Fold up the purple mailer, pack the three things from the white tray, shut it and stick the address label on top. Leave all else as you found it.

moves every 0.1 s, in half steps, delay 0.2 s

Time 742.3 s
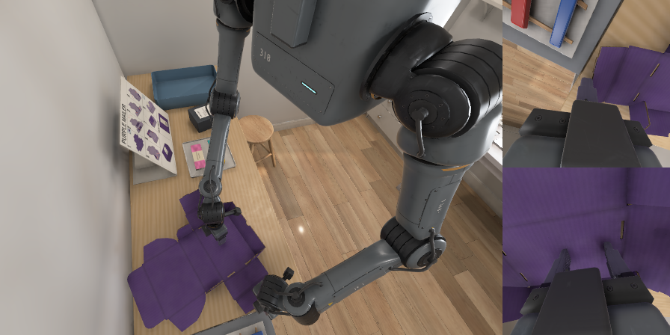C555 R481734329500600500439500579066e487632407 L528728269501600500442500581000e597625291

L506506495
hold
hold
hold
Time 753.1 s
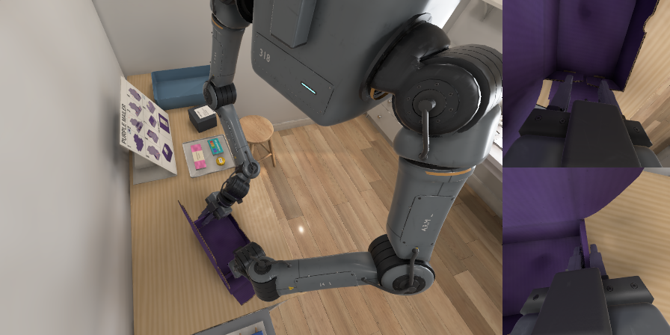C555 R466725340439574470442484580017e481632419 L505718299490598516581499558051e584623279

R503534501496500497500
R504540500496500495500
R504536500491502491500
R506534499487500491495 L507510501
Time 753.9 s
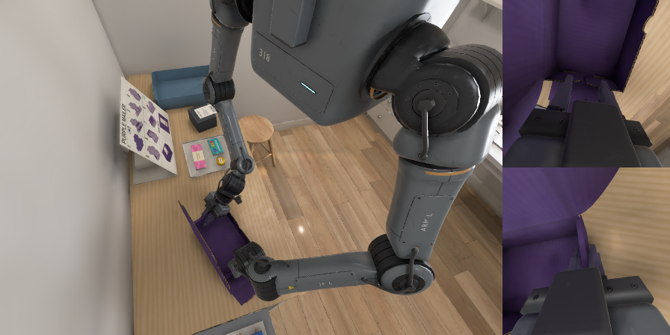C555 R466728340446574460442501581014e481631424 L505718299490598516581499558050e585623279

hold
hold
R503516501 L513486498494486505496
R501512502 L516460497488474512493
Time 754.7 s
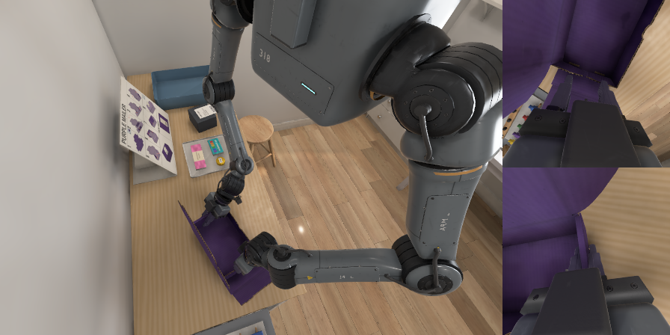C555 R466729340447576462441500581014e480631424 L508708298477597503566513574051e599619278

L524482447495466509500
L525492440497464508510
L526498433498464505508
L527500430500464504513
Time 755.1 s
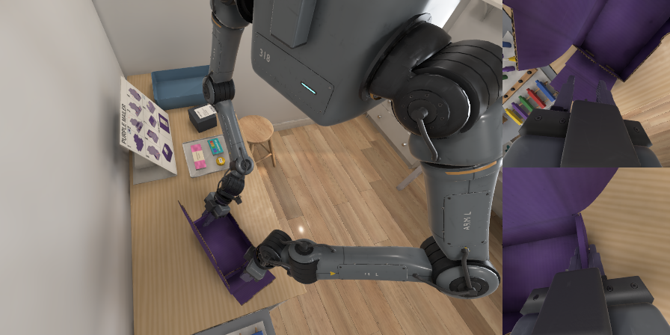C555 R466729340447576462441500581014e480631424 L512704289472596493547520586043e607615277

L527502430502464504500
L529502431502462504507
L526506433501462506500
L523518441503464505500
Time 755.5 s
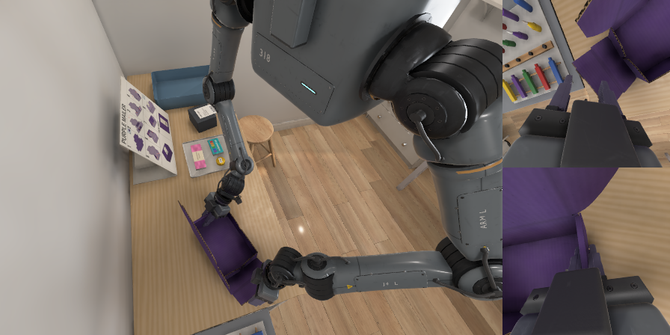C555 R466729340447576462441500581014e480631424 L517703274472595485520521596059e612611276

L515546462504466505500
L508568483507468506500
L504548498504480505500
hold
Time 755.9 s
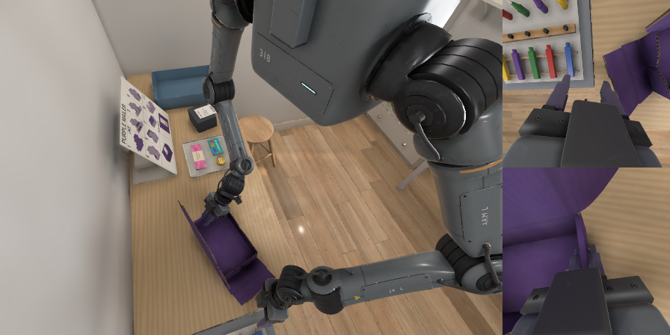C555 R466729340447576462441500581014e480631424 L521713263472594481489517598059e613613280

L504502500
hold
L499498503
L488486517501494502500
L478474533503490505500
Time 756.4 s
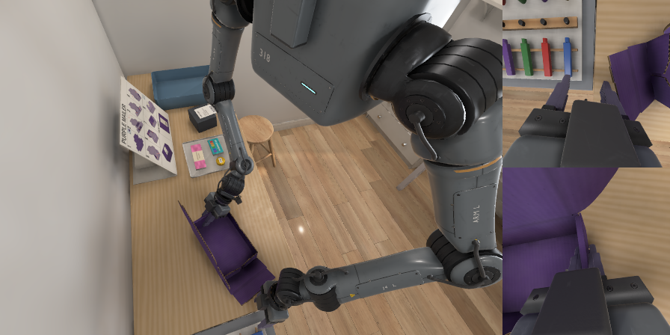C555 R466729340447576462441500581014e480631424 L521715263472594480486517598059e612614281

L475468541501488506500
L470470545501486506500
L462474555505478506500
L457480564511470508500
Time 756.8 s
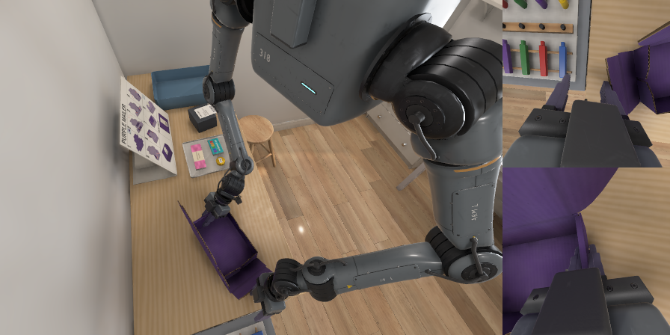C555 R466729340447576462441500581014e480631424 L516709269470593478478515596059e613615285

L461488558510472506500
L469496543506480504500
L471500536504482505500
L474502539505482506500
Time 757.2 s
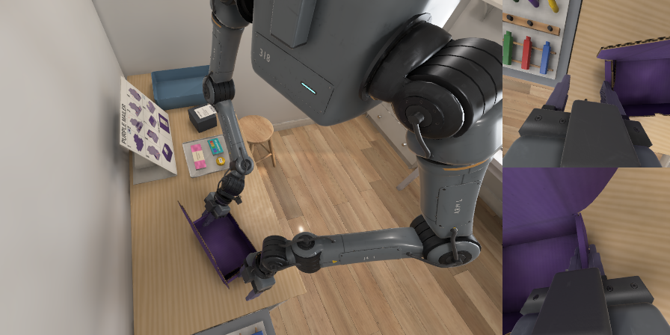C555 R466729340447576462442500581014e480631424 L508705282470593478459508591059e608621293

L477504535506478513500
L482510528506476517500
L485520525503484521500
L486528522501496522500
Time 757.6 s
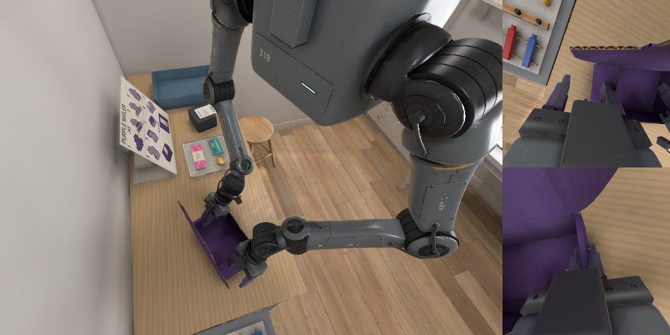C555 R466729340447576462442500581014e480631424 L502705290467591477445501584059e605624298

L488532517501500522500
L493536514501500522500e501500506
L498536510499498521500
L501532506498498519489
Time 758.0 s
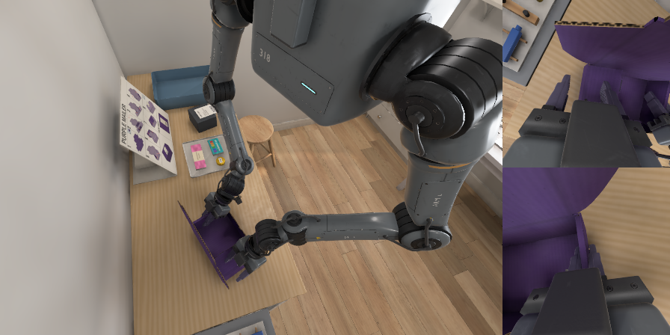C555 R466729340447576462442500581014e480631424 L499711294453585477442490581059e605625301

L498526510494498516500
L493522514490498511479
L498528510483500501500
L506534495476500491500
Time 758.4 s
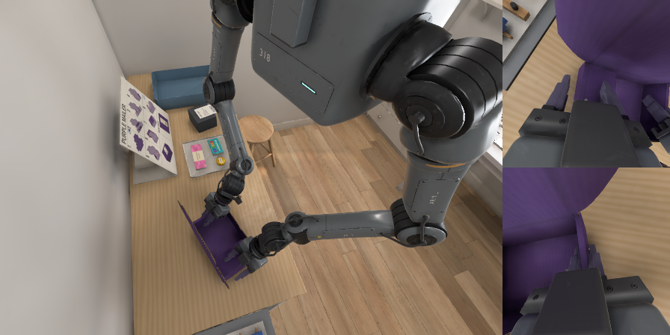C555 R466729340447576462442500581014e480631424 L497717296441576473442484580055e603626305

L511532490474500483500
L511528490473500480500
L511520490472500478500
L511512490474498477490
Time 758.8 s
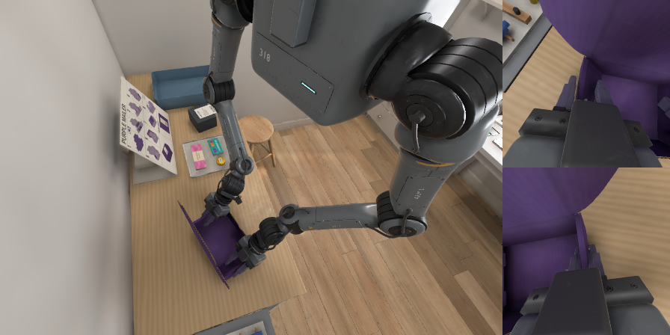C555 R466729340447576462442500581014e480631424 L497723296445574462442498581038e598629310

L509506491484498485500
L509504491495498494472
L510502489
L511504486
